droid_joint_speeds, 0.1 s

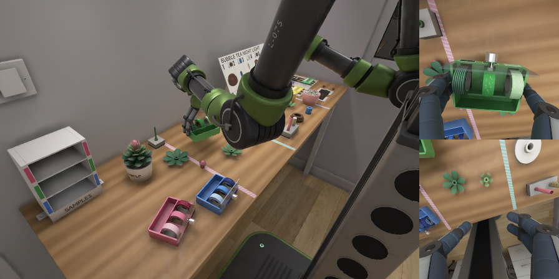R joints -3 -30 138 38 -99 118, 256 -144 984, -11 -1 -99, -22 -97 4, 62, tips 0 -40 145, 12 39 147, -12 39 147. L joints -23 9 86 40 -89 99, 470 -20 889, 0 0 -100, -27 -96 0, 112, tips 0 63 147, 12 -65 147, -12 -66 147. Torso joints 743. Base. Camera -8 552 1354, 49 -65 -58, -78 -63 4

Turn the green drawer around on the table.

[-0.01, -0.01, 0.00, 0.00, 0.01, 0.00, 0.51, 0.000, 0.000, 0.000, 0.000, 0.000, 0.000, 0.000, 0.000, 0.000, -0.01, -0.01, 0.04, 0.01, -0.36, -0.47, 0.23, 0.000, 0.000, 0.000, 0.000, 0.000, 0.000, 0.000, 0.000, 0.000, 0.000, 0.000, 0.000, 0.00]
